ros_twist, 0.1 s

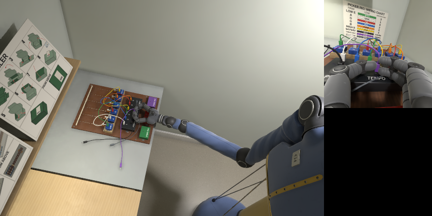R 894 -487 65, 98 -16 -8, -15 -98 13, 3, tips 0 -15 160, 15 11 160, -15 11 161. Base. Camera 726 440 1557, -1 -56 -83, -98 -16 12

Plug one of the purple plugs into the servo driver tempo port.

twist: {linear: {x: 0.008, y: 0.000, z: 0.009}, angular: {x: 0.00, y: 0.00, z: 0.00}}
gripper: {position: 0.000}
thumb: {thumb_x: 0.000, thumb_y: -0.025, thumb_z: 0.010}
index: {index_x: 0.000, index_y: 0.025, index_z: 0.006}
middle: {middle_x: 0.000, middle_y: 0.025, middle_z: 0.005}
cmd_vel: {linear: {x: 0.000, y: 0.000}, angular: {z: 0.00}}
